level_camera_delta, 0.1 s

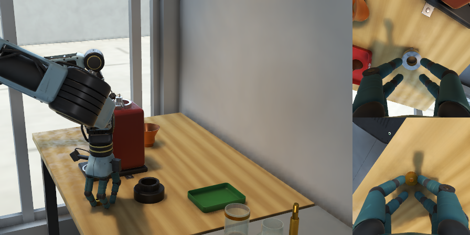R -187 627 1152, 0 100 0, 37 0 93, 20, tips 19 -17 132, 19 18 132, -19 14 131, -19 -14 131. L -261 564 1553, 0 100 -1, -64 0 -77, 33, tips 19 25 131, 19 -24 131, -19 -24 131, -19 24 131. Base. Camera 642, 0 33 95, 100 -1 0

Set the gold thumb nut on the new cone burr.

R500500500500500500484t500508496i500485493m500488494r500511494 L500500500500500500501t500500500i500500500m500500500r500501500 B500500500
